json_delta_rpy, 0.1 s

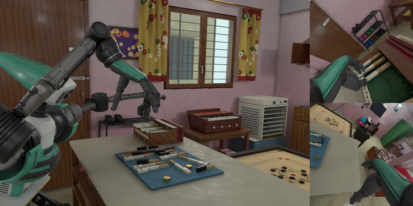R 482 -240 359, 0 0 -100, 100 0 0, 96, tips 15 -12 123, 21 106 124, 4 106 125, -13 107 122, -28 104 102. L 490 716 124, -6 2 -100, 39 -92 -4, 20, tips 15 -29 125, 24 -65 126, 6 -65 125, -10 -41 65, -21 -39 59. Base. Camera 529 -940 466, 1 99 -13, 100 -1 2

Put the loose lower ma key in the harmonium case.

{"left": {"position": {"x": -0.1, "y": -0.7, "z": 0.4}, "middle": {"middle_x": -0.3, "middle_y": 0.9, "middle_z": -0.2}}}
